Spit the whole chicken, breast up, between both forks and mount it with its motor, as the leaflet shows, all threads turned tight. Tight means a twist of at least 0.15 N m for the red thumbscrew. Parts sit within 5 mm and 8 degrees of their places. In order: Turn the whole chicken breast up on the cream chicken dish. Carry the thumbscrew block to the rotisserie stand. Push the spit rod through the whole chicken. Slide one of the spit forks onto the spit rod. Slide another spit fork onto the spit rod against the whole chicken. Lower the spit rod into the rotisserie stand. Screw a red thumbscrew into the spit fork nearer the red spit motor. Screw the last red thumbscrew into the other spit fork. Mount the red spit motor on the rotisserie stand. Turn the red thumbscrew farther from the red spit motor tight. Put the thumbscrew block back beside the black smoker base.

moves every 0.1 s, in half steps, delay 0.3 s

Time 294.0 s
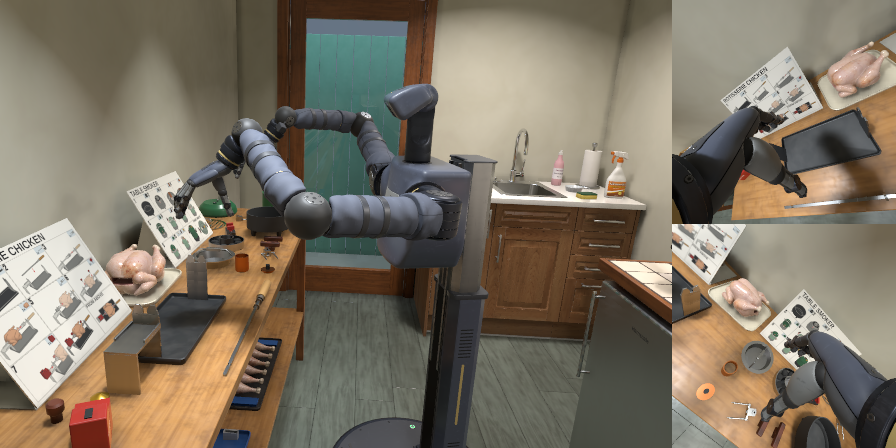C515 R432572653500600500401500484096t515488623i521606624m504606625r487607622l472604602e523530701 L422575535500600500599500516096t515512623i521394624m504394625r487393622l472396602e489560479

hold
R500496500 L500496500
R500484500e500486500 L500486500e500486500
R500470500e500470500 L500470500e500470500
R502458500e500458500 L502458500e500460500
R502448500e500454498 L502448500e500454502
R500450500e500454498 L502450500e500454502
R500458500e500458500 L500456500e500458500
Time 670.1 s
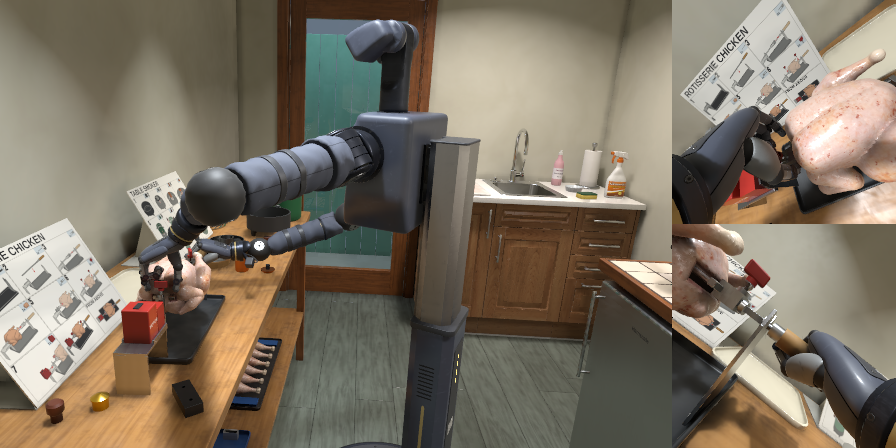C515 R391632588424563486439423484000t548581583i520539566m506537565r491535564l480532558e514599628 L402614509500600500600500501032t516485625i515421626m506456574r490460566l479461560e454542437

Lt499500500
L502500500
L500498502502500500500m500501500
L501498506
L501498510
L501498512
L501498512m500499500
L501498512i499501500
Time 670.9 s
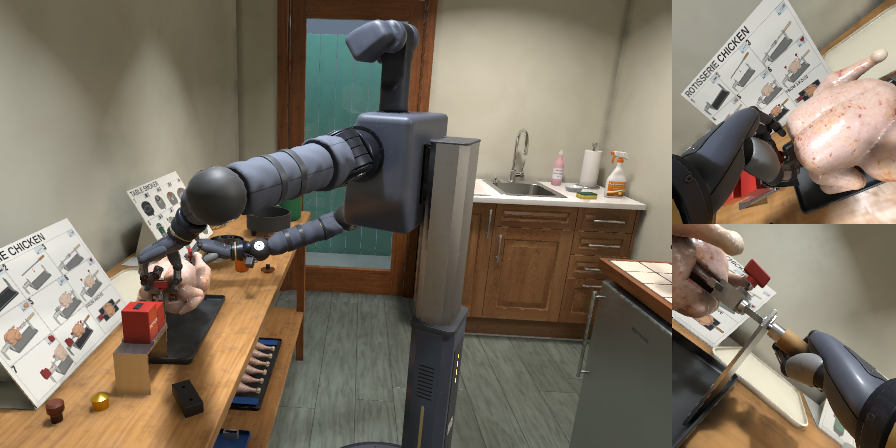C515 R391632588424563486439423484000t548581583i520539566m506537565r491535564l480532558e514599628 L401614509500600500600500501031t515485625i516421626m506457574r490460566l479461560e455542436

L499498514
Li500501500
L501498510i501501500
Lt503499500
hold
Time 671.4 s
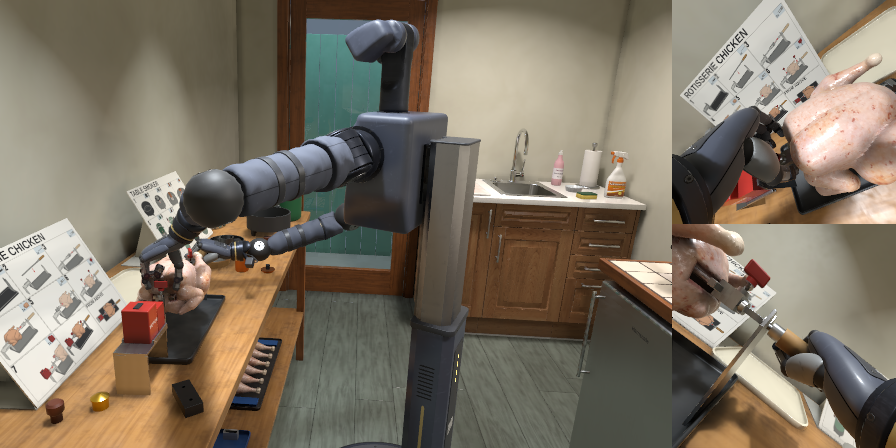C515 R391632588424563486439423484000t548581583i520539566m506537565r491535564l480532558e514599628 L401613511500600500600500501032t513485624i514421625m506456574r490460566l479461560e453543438

Lt504499500i502502500
L503494506t502491500i501510500
R504496500 L504490502t502488500i501512500
R504496500494498499500 L504480498t501488500i500512500
L501468494500500502500t502490498i501509498r500500499
L499456494t503476493i503523492m500500497r500500497l500500498
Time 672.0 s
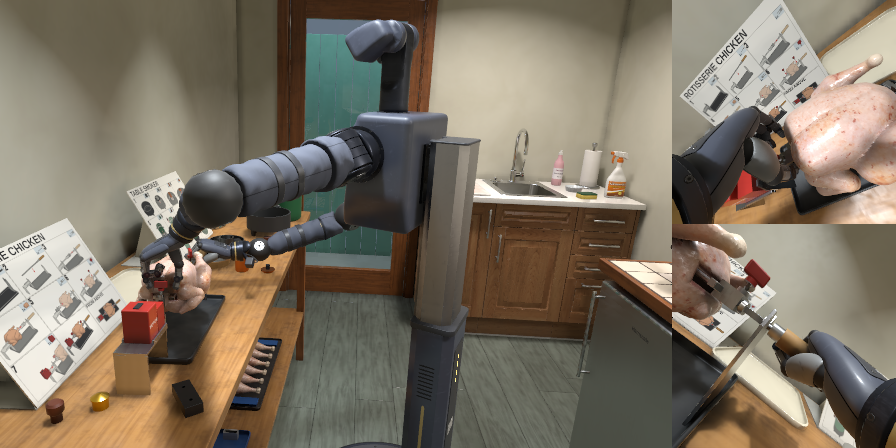C515 R391632588424563486439422484000t548581583i520539566m506537565r491535564l480532558e514599628 L401613511500600500600500501027t514483624i515425626m506456574r490460566l479461560e453543438

R504496500496498498500 L501444494t504465485i506534484l501500497
L494438503500506498500t500505502i499494502m500500501r500500501l500500501
L483436514500512498500t499513504m500500502l500500502
L461452534498526498500t499513504
L435478555498546496500m500500501
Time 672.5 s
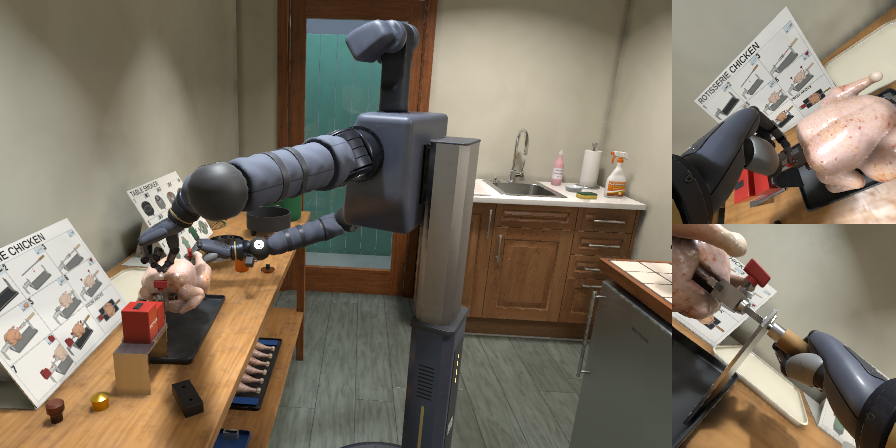C515 R391632588425565486437424484000t548581583i520539566m506537564r491535564l480532558e514600627 L401602510499600500600501500000t516459620i518449620m506456571r490460564l479461557e456540435

L420500566497556492500
L417512571495558488500
L417522569492558485500e428526582
L419532569490556483500
L435552557490544485500
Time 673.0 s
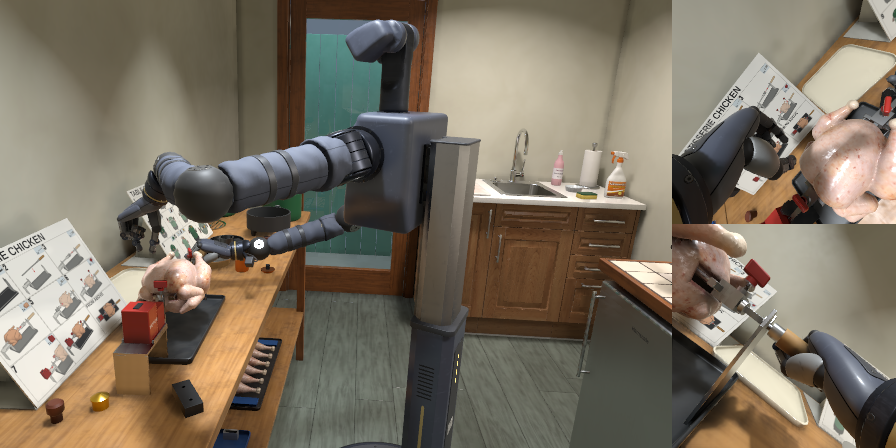C515 R391632588425565486437424484000t548581583i520539566m506537564r491535564l480532558e514600627 L387594523505600497593495464012t515472624i515435625m506456574r490460566l478461560e448542442

L462580538495530490500
L484590516498516496500
L498584502
L510562499
L520536500
